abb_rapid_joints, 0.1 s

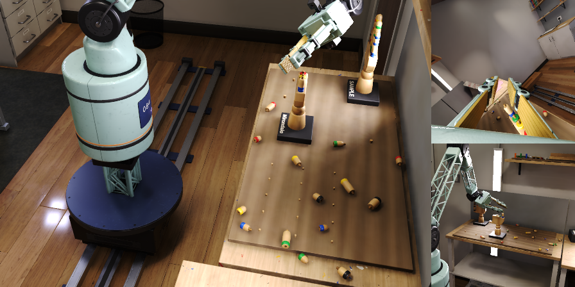R joints -6 42 107 -62 98 16, 651 -229 269, -37 -92 -12, -65 35 -68, 29. Torso joints 12. Base. Camera 690 -1370 917, -16 75 -64, 98 21 0
MoveAbsJ [-6.3,42.4,106.7,-62.0,98.1,16.1], vmax, fine, tool0;
g_MoveTo 29.2;
Set_torso [12.1];
Set_base [0.0,0.0,0.0];

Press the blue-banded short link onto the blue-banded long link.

MoveAbsJ [-2.2,42.2,102.7,-57.6,100.1,29.1], vmax, fine, tool0;
Set_base [0.0,0.1,0.0];
